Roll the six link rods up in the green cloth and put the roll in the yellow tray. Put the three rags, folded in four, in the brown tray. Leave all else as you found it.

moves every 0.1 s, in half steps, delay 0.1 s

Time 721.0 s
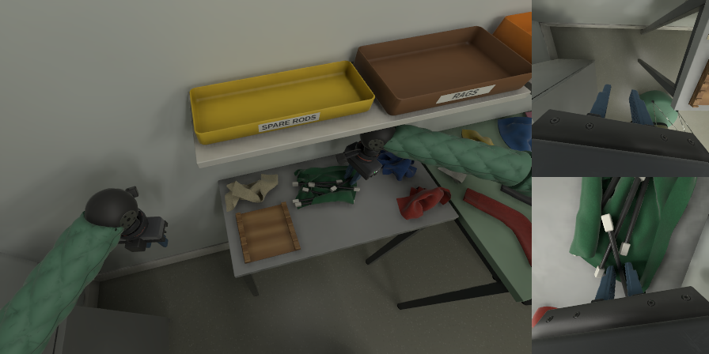C558 R569684359491599494447500585019e690633311 L425664299500600500600500504034e379625182

R503498500500500500491
R503496500500500500495
hold
hold
hold
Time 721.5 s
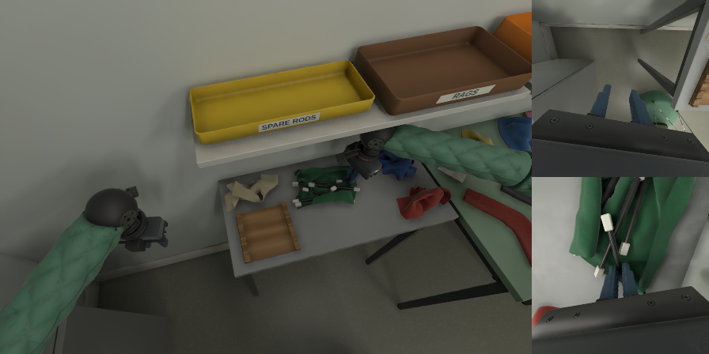C558 R569684359491599494447500585009e690633311 L425664299500600500600500504034e379625182

hold
hold
hold
hold
R503498497
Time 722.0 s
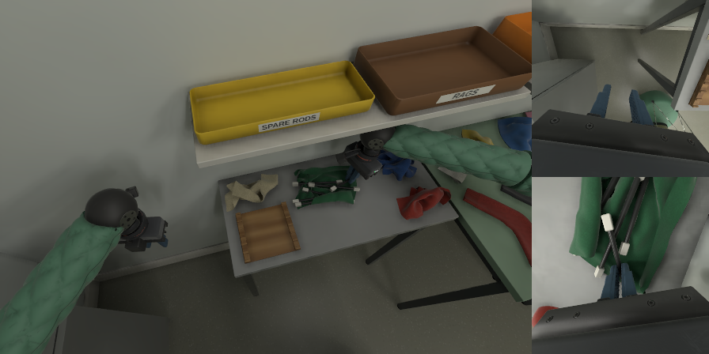C558 R569684359491599494447500585007e690633311 L425664299500600500600500504034e379625182

hold
hold
hold
R501492498501502498500
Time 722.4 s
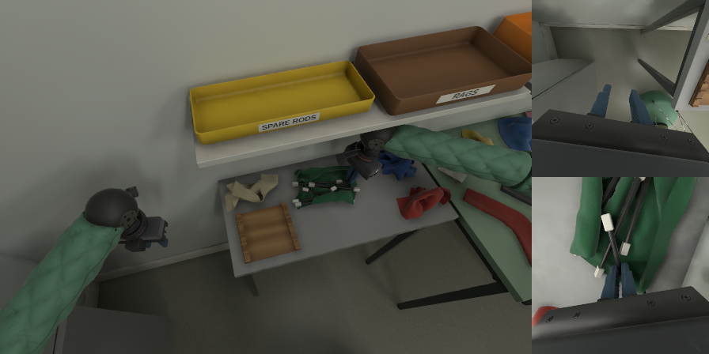C558 R569684359491599494447500585007e690633311 L425664299500600500600500504034e379625182

R503486497504504495500
R503480497505506494500
R505478497504506493500
R505478497505506491500
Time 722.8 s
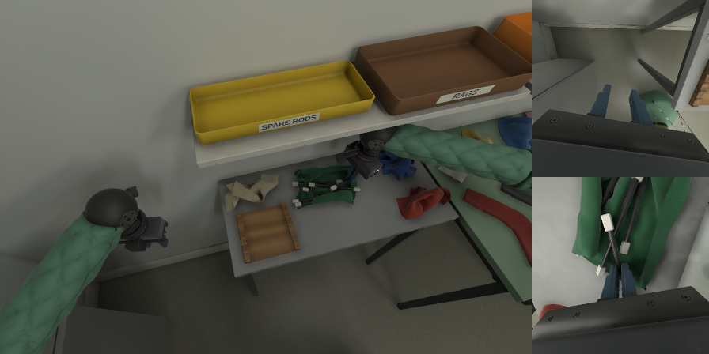C558 R569681359494600497450500587007e689631311 L425664299500600500600500504034e379625182

R504480498505506491500
R503482497504506493500
R504486498
R504490498501502498500
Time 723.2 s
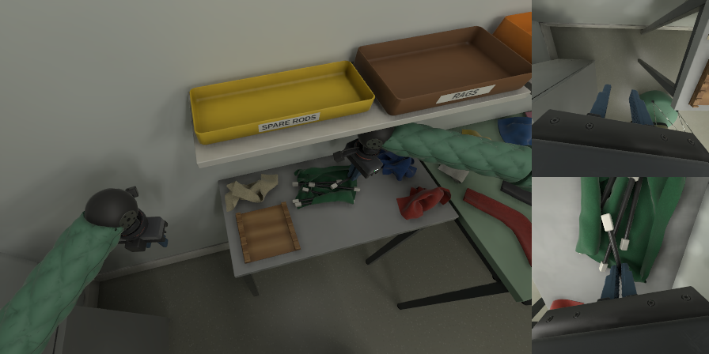C558 R569678358500600499454500589007e688628312 L425664299500600500600500504034e379625182

hold
hold
hold
R498494496
R494490492
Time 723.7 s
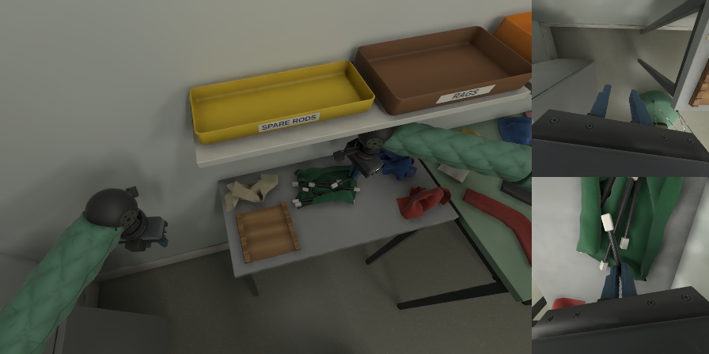C558 R569677358500600500454500589007e687627312 L425664299500600500600500504034e379625182

R491488489
R488488490
R486488488
R482490487
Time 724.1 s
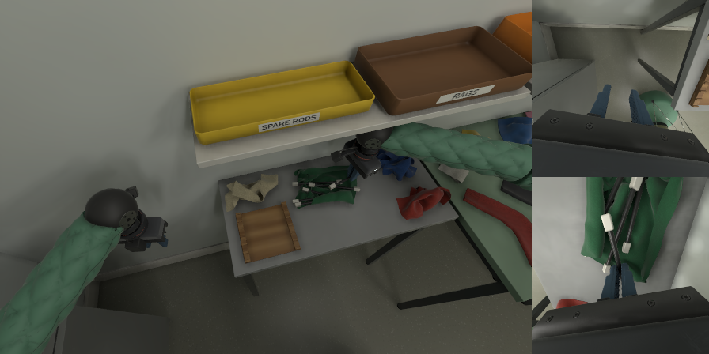C558 R567675356500600500454500589007e686627313 L425664299500600500600500504034e379625182

R475494483500502500500e473498513
R462496480500504500500e463496515
R447496475500506500500
R437498472500508500500
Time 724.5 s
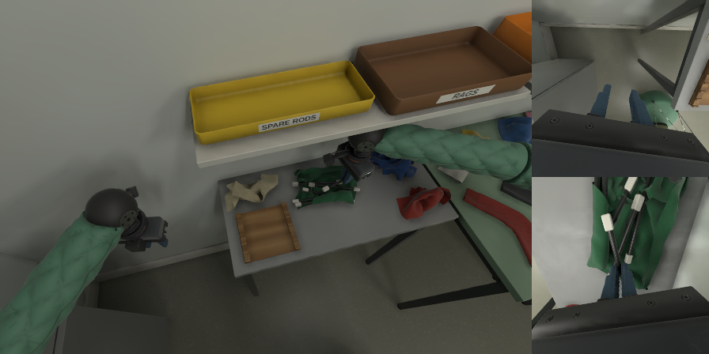C558 R560675353500600500456500590007e682625314 L425664299500600500600500504034e379625182

R424500469500510500500
R414498465502512501500
R408498463502514501500e412502525
R405498463500514500500e405500524
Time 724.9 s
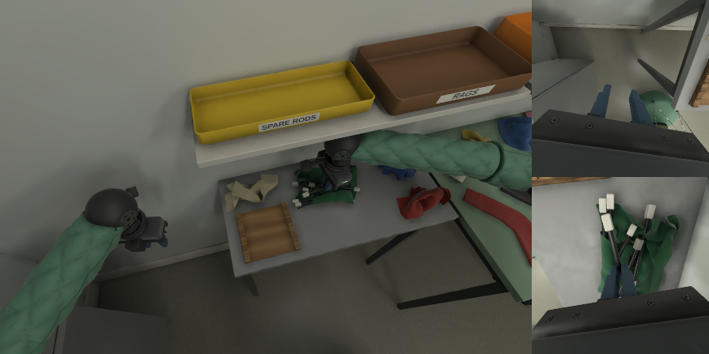C558 R541675346500600500464500593007e665626320 L425664299500600500600500504034e379625183

R402496463500514500500e399502521
R404498464499512502500e402508518
R411498468500510503500e410504512
R417498468502510501500
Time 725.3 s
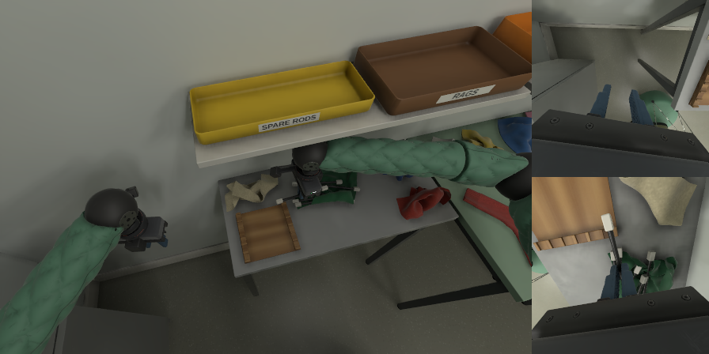C558 R524675340500600500472500596007e651625323 L425664299500600500600500504034e379625183

R426498473500508500500
R436498476500504500500
R445500481
R453502484
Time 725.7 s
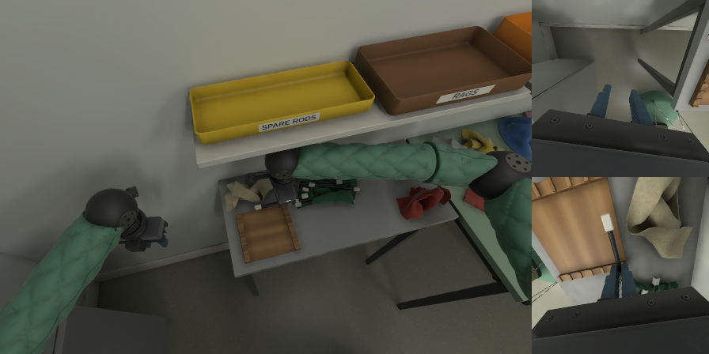C558 R507676334500600500476500597007e633625324 L425664299500600500600500504034e379625183

R456504486
R458506485e448506500
R464508487
R468510488
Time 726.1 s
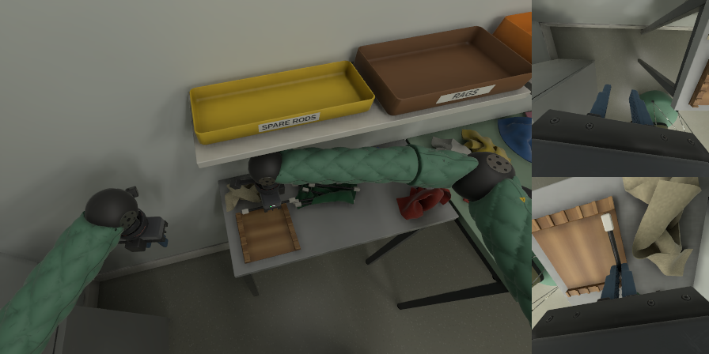C558 R499677332500600500476500597007e626626324 L425664299500600500600500504034e379625183

R477510493
R484508494
R493508496
R500508497
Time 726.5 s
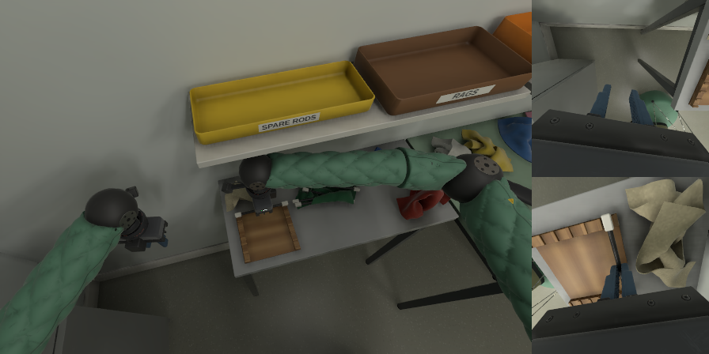C558 R494680330500600500476500597007e620627324 L425664299500600500600500504034e379625183

R503508500
R503508500
R503506500
R503502497500502500510
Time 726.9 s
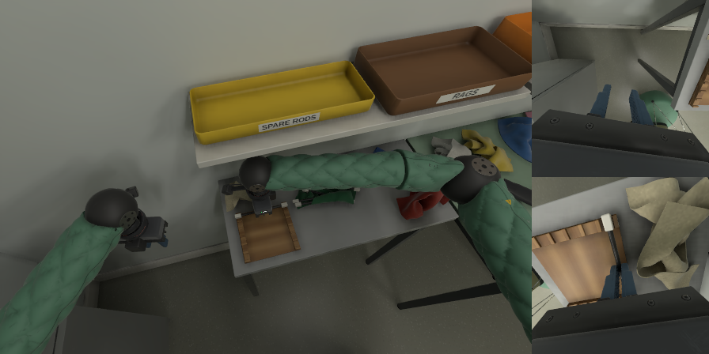C558 R494682330500600500476500597007e620629324 L425664299500600501600500504034e379625183

R503500497
R501500498500500500500
hold
hold
hold
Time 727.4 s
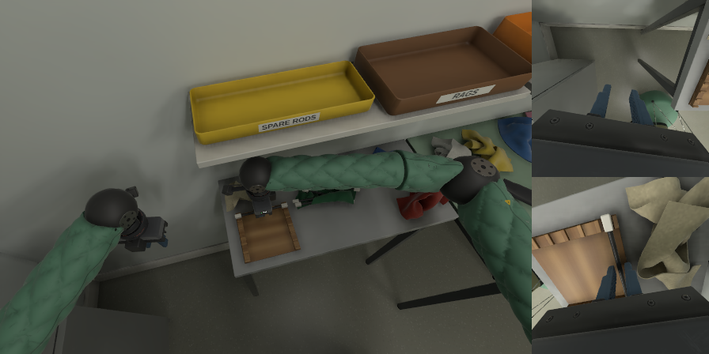C558 R494683330500600500477500597017e620629324 L425664299500600500600500504034e379625183

R504488498
R506480500
R508474499
R508472499
R510474501
